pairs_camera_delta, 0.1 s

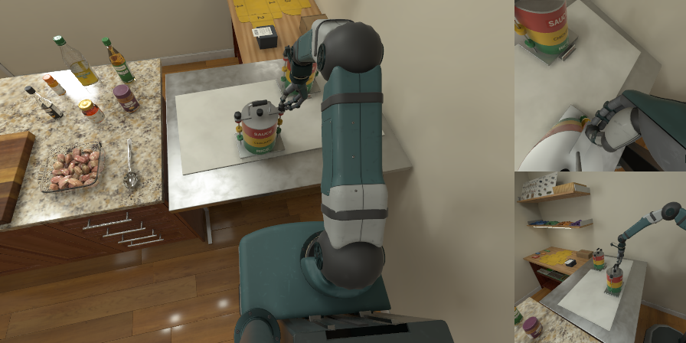R 105 -260 923, -60 41 68, 80 22 57, 10, tips 16 37 123, 24 61 125, 7 63 125. Base. Head -4 62. Camera 934, 0 -47 -88

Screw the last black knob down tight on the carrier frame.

position x=-2 y=+4 z=-2 rotation rx=-0.5 ry=+12.3 rz=+23.4 grip=-3 thumb thumb_x=+0 thumb_y=+1 thumb_z=-1 index index_x=+0 index_y=+0 index_z=+1 middle middle_x=+0 middle_y=-3 middle_z=+0 | base forward=+0 left=+0 turn_left=+0.0
